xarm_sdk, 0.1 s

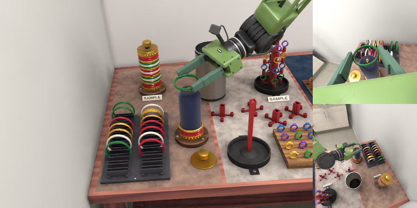R 927 -37 1049, 43 84 -32, 89 -45 3, 68. Base. Camera 464 584 1515, 56 -60 -57, -77 -63 -10
arm.set_servo_cartesian([927.3, -36.9, 1048.9, 174.5, -71.5, 68.5])
arm.set_gripper_position(559)
base.move(0.0, 0.0, 0.0)

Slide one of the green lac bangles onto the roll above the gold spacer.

arm.set_servo_cartesian([926.3, -43.3, 1046.5, 179.8, -73.8, 61.8])
arm.set_gripper_position(528)
base.move(0.1, 0.1, 0.0)
